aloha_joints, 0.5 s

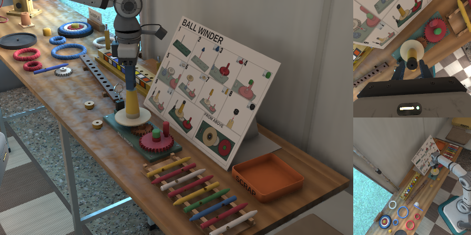R joints -5 17 93 0 71 -166, 568 43 155, -1 0 -100, -16 -99 0, 39. Torso joints 322. Base. Camera 536 -1147 745, 11 85 -51, 99 -13 0
[-0.083, 0.289, 1.625, 0.004, 1.236, -2.901, 0.35, 0.322, 0.000, 0.000, 0.000]

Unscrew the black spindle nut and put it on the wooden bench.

[-0.080, 0.290, 1.625, 0.007, 1.240, -2.010, 0.35, 0.322, 0.000, 0.000, 0.000]
